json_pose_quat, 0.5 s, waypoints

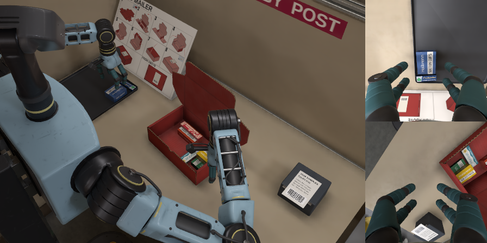R 403 -209 966, 0 0 -100, 65 76 0, 40, tips 18 -28 131, 19 28 131, -19 28 131, -19 -28 131. L 437 395 897, -1 0 -100, -10 100 0, 69, tips 18 43 131, 19 -43 131, -19 -43 131, -19 43 132. Base. Camera -88 -618 1919, 43 49 -76, 75 -66 0
{"right": {"position": [0.403, -0.209, 0.966], "rotation": [0.000, 0.345, 0.939, -0.001], "gripper": 0.040, "thumb": [0.018, -0.028, 0.131], "index": [0.019, 0.028, 0.131], "middle": [-0.019, 0.028, 0.131], "ring": [-0.019, -0.028, 0.131]}, "left": {"position": [0.437, 0.395, 0.897], "rotation": [0.004, 0.049, -0.999, 0.001], "gripper": 0.069, "thumb": [0.018, 0.043, 0.131], "index": [0.019, -0.043, 0.131], "middle": [-0.019, -0.043, 0.131], "ring": [-0.019, 0.043, 0.132]}, "base": [0.000, 0.000, 0.000]}

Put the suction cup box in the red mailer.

{"right": {"thumb": [0.018, -0.029, 0.131], "middle": [-0.019, 0.029, 0.131]}, "left": {"position": [0.436, 0.395, 0.832], "gripper": 0.073, "thumb": [0.018, 0.045, 0.131], "index": [0.019, -0.045, 0.131], "middle": [-0.019, -0.045, 0.131], "ring": [-0.019, 0.045, 0.132]}}
